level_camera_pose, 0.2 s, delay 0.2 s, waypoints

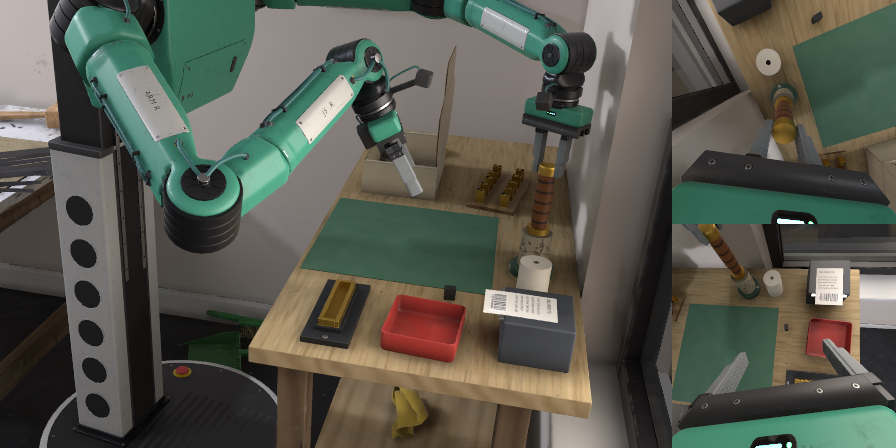R 145 479 1257, 50 87 1, 2 0 -100, 110. L 409 500 1374, -1 100 0, -72 -1 69, 33. Base. Camera 716, 2 42 91, 100 -4 0
R536620564550587501502500400110 L602625594499600500428499569033 B500500500

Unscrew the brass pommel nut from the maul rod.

L602625594499600500400499492030
